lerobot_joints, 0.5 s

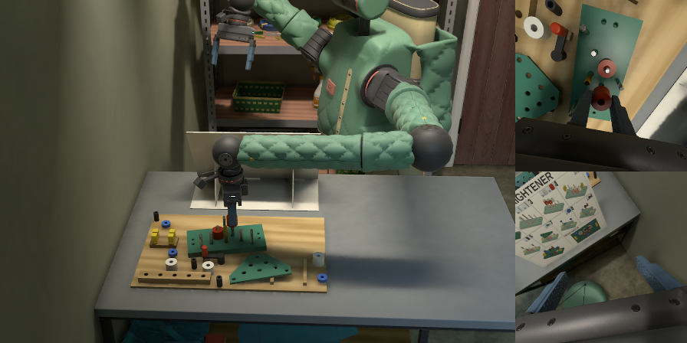R joints 139 41 -102 127 -67 67 -135, 549 -21 329, 33 27 -90, 64 -77 0, 110. L joints 117 62 -116 101 102 -85 17, 763 436 88, 0 0 -100, -33 -94 0, 30. Torso joints 444. Base. Camera 1322 1781 1140, -36 -77 -53, -90 44 -2
{"right_j1.pos": 138.7, "right_j2.pos": 40.9, "right_j3.pos": -102.4, "right_j4.pos": 127.3, "right_j5.pos": -67.3, "right_j6.pos": 66.8, "right_j7.pos": -134.8, "right_grip.pos": 100, "left_j1.pos": 117.4, "left_j2.pos": 61.6, "left_j3.pos": -116.1, "left_j4.pos": 101.5, "left_j5.pos": 101.7, "left_j6.pos": -85.5, "left_j7.pos": 17.2, "left_grip.pos": 27, "t1.pos": 444.0, "forward.pos": 0.0, "left.pos": 0.0, "turn_left.pos": 0.0}

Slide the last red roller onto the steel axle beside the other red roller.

{"right_j1.pos": 138.7, "right_j2.pos": 40.9, "right_j3.pos": -102.4, "right_j4.pos": 127.4, "right_j5.pos": -67.4, "right_j6.pos": 66.8, "right_j7.pos": -134.7, "right_grip.pos": 100, "left_j1.pos": 115.4, "left_j2.pos": 61.7, "left_j3.pos": -117.7, "left_j4.pos": 102.1, "left_j5.pos": 100.2, "left_j6.pos": -82.3, "left_j7.pos": 17.6, "left_grip.pos": 23, "t1.pos": 444.6, "forward.pos": 0.0, "left.pos": 0.0, "turn_left.pos": 0.0}
